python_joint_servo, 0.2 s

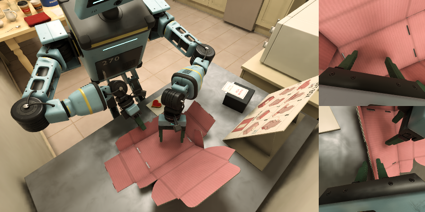R joints 112 35 -99 130 43 -78 8, 468 -77 855, 54 18 -82, 83 1 55, 26. L joints 105 15 -82 83 67 -78 32, 588 6 838, 24 -17 -96, -57 -82 0, 80. Torso joints 376. Base. Camera 913 -232 1555, -55 31 -77, 52 85 -3
right.servo_j([1.961, 0.613, -1.731, 2.261, 0.743, -1.356, 0.131])
right.gripper.move(0.026)
left.servo_j([1.832, 0.268, -1.427, 1.452, 1.166, -1.363, 0.566])
left.gripper.move(0.080)
torso.move(0.376)
base.move(0.000, 0.000, 0.000)

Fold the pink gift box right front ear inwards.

right.servo_j([2.002, 0.670, -1.680, 2.312, 0.877, -1.362, 0.093])
right.gripper.move(0.020)
left.servo_j([1.833, 0.266, -1.427, 1.451, 1.166, -1.363, 0.567])
